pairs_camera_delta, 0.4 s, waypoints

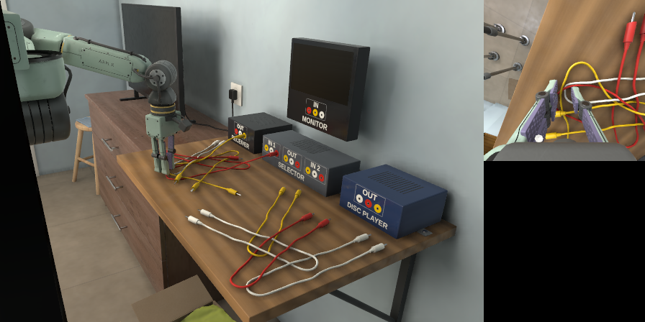R -209 10 1087, -2 92 38, 51 -32 80, 24. Base. Camera 458, 2 -92 -38

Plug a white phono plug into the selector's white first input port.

position x=+8 y=-66 z=-16 rotation rx=-0.1 ry=+8.4 rz=+3.4
